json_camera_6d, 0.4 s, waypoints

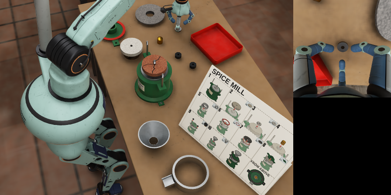R 159 -358 1781, -2 62 79, 19 -77 61, 47, tips 0 -31 133, 28 16 133, -28 16 133. Base. Camera 1275, 0 -58 -82
{"arm": {"position": [0.159, -0.358, 1.781], "rotation": [-0.983, -0.156, 0.101, 0.185, -0.773, 0.607], "gripper": 0.047, "thumb": [0.000, -0.031, 0.133], "index": [0.028, 0.016, 0.133], "middle": [-0.028, 0.016, 0.133]}, "base": [0.000, 0.000, 0.000]}

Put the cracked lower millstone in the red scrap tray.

{"arm": {"position": [0.159, -0.365, 1.771], "rotation": [-0.983, -0.157, 0.100, 0.185, -0.772, 0.608], "gripper": 0.055, "thumb": [0.000, -0.034, 0.137], "index": [0.035, 0.021, 0.143], "middle": [-0.035, 0.021, 0.143]}, "base": [0.000, 0.000, 0.000]}
